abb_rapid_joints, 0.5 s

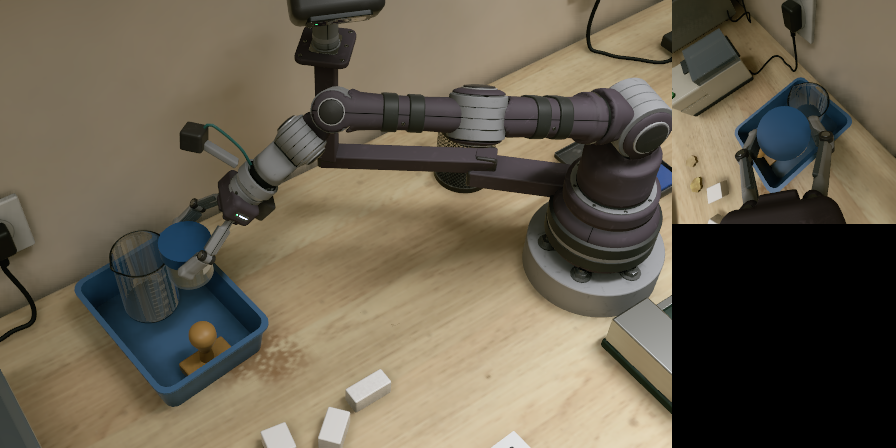R joints 58 72 -58 35 -45 12 -130, 182 -463 148, 28 -65 -71, -92 -39 0, 57. Camera 813 -163 951, -65 -13 -75, -19 98 -1
MoveAbsJ [58.0,72.0,-57.9,34.6,-45.0,12.2,-129.8], vmax, fine, tool0;
g_MoveTo 57.4;

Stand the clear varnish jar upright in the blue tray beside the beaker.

MoveAbsJ [55.2,81.7,-58.8,42.2,-38.5,-0.9,-133.5], vmax, fine, tool0;
g_MoveTo 47.5;
